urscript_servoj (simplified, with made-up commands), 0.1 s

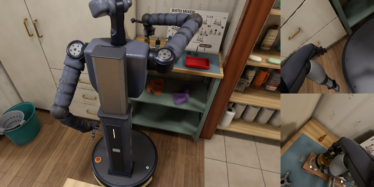R joints 110 29 -107 105 68 -73 85, 571 -79 975, 0 0 -100, 100 -7 0, 21, tips 16 22 124, 15 72 125, 6 44 67, -10 41 59, -21 40 54. L joints -46 13 -13 74 52 14 -36, 68 242 409, 0 0 -100, -100 0 0, 96, tips 15 12 123, 21 -106 124, 4 -106 125, -13 -107 122, -28 -104 102. Torso joints 626. Base. Camera -770 -229 1673, 72 10 -68, 16 -99 1
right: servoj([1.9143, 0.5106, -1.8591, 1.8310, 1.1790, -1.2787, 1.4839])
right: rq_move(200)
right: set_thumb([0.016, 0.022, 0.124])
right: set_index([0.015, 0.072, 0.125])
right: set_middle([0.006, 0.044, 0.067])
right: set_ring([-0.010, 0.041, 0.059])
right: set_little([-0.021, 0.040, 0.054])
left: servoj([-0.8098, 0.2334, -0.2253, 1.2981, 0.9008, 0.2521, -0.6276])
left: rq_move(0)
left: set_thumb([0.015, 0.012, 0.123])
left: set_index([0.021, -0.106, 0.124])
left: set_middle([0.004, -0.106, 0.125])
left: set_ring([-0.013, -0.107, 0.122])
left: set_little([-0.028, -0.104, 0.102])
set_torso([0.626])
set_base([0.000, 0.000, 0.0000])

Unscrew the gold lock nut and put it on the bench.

right: servoj([1.8810, 0.6217, -1.8327, 1.8303, 1.2649, -1.0211, 0.9848])
right: rq_move(239)
right: set_thumb([0.015, 0.036, 0.121])
right: set_index([0.016, 0.060, 0.122])
right: set_middle([0.006, 0.044, 0.064])
right: set_ring([-0.010, 0.041, 0.057])
right: set_little([-0.021, 0.040, 0.052])
left: servoj([-0.8060, 0.2358, -0.2295, 1.2922, 0.9008, 0.2552, -0.6233])
set_base([0.000, 0.000, 0.0003])
